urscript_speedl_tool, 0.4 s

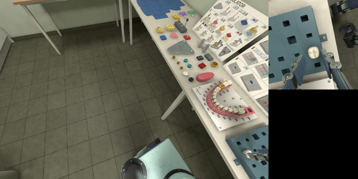R 510 518 -10, 1 100 0, -96 1 -29, 39. Base. Camera 614, 0 87 49, 100 0 0

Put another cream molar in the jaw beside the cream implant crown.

speedl(in_tool([0.000, 0.000, 0.073, -0.01, 0.00, 0.00]), a=5)
rq_move(182)
set_base([0.000, 0.000, 0.000])
